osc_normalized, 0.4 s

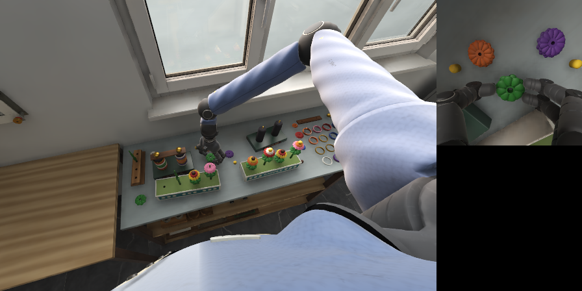R 652 -118 768, 1 1 -100, -71 -70 -1, 47, tips 0 -35 159, 15 34 160, -15 34 160. Base. Head -15 55. Camera 128 -24 1652, 55 -15 -82, -26 -97 0

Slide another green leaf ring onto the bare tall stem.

[-0.034, 0.040, 0.551, 0.000, 0.000, 0.000, 0.43, 0.000, 0.000, 0.000, 0.000, 0.000, 0.000, 0.000, 0.000, 0.000, 0.000, 0.000, 0.000, 0.000, 0.000]
